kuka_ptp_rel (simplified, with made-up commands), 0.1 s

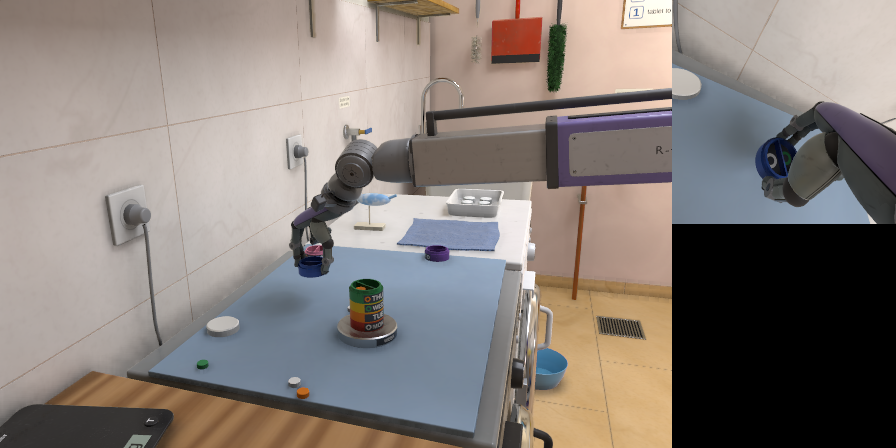R joints -16 85 179 -17 -51 28, 796 182 942, 0 0 -100, 100 -10 0, 49, tips 16 14 122, 24 77 123, 6 78 122, -8 29 65, -17 31 57. Torso joints 699. Base. Camera 162 930 1307, 58 -76 -28, -80 -60 -4

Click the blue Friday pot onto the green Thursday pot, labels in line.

PTP_REL {A1 -1.40, A2 0.55, A3 -8.4, A4 -3.03, A5 -2.58, A6 5.59}
GRIP(34.2)
